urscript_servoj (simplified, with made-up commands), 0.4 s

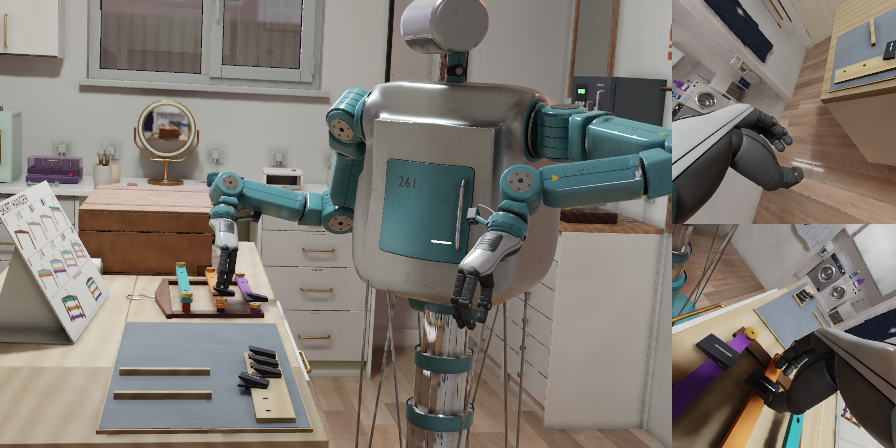R joints -32 20 57 114 78 -91 -84, 185 -476 70, 12 -9 -99, 66 75 1, 36, tips 15 21 125, 24 72 125, 6 72 125. L joints 84 71 -99 132 39 -65 74, 420 273 172, 0 1 -100, -100 0 0, 34, tips 15 -22 124, 23 -72 125, 7 -72 125. Torso joints 414. Base. Camera 1704 910 530, -81 -57 -15, -58 81 5
right: servoj([-0.5592, 0.3498, 0.9911, 1.9814, 1.3591, -1.5876, -1.4582])
right: rq_move(160)
right: set_thumb([0.015, 0.021, 0.125])
right: set_index([0.024, 0.072, 0.125])
right: set_middle([0.006, 0.072, 0.125])
left: servoj([1.4630, 1.2313, -1.7313, 2.2956, 0.6774, -1.1316, 1.2982])
left: rq_move(164)
left: set_thumb([0.015, -0.022, 0.124])
left: set_index([0.023, -0.072, 0.125])
left: set_middle([0.007, -0.072, 0.125])
set_torso([0.414])
set_base([0.000, 0.000, 0.0000])

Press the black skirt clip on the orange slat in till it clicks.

right: servoj([-0.5110, 0.4343, 0.9067, 1.9391, 1.3561, -1.6536, -1.3027])
right: rq_move(161)
left: servoj([1.4628, 1.2322, -1.7313, 2.2964, 0.6770, -1.1313, 1.2983])
set_base([0.000, 0.000, -0.0003])
